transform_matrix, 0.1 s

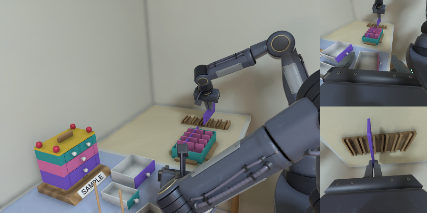R 472 -401 91, -5 -52 -85, 100 -9 0, 4. L 420 177 117, 18 -92 -35, -98 -16 -8, 110. Base. Camera 256 736 530, 36 -87 -34, -93 -37 -6
right matrix: 0.082 0.996 -0.046 0.472 0.847 -0.094 -0.523 -0.401 -0.525 0.004 -0.851 0.091; gripper: 0.004
left matrix: -0.012 -0.984 0.180 0.420 -0.359 -0.164 -0.919 0.177 0.933 -0.075 -0.351 0.117; gripper: 0.110
base: 0.000 0.000 0.000

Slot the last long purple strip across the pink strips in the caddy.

right matrix: 0.082 0.995 -0.048 0.471 0.846 -0.095 -0.524 -0.366 -0.526 0.002 -0.850 0.126; gripper: 0.000
left matrix: -0.011 -0.984 0.180 0.421 -0.359 -0.164 -0.919 0.177 0.933 -0.075 -0.351 0.117
